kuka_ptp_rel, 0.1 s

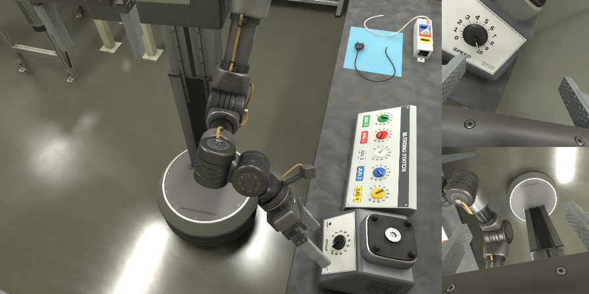R joints 151 -16 -128 84 -31 63 -156, 450 82 1411, 0 0 -100, 0 -100 0, 110. L joints 21 -10 8 96 83 -34 -172, 519 463 1014, 29 73 -61, 84 12 54, 110. Torso joints 932. Camera 790 366 1682, -57 -20 -80, -24 97 -7

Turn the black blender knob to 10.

R: PTP_REL {A1 0.00, A2 -0.03, A3 -0.02, A4 -0.06, A5 0.00, A6 0.05, A7 -0.02}
L: PTP_REL {A1 0.00, A2 0.15, A3 -0.21, A4 -0.05, A5 0.20, A6 -0.13, A7 0.04}
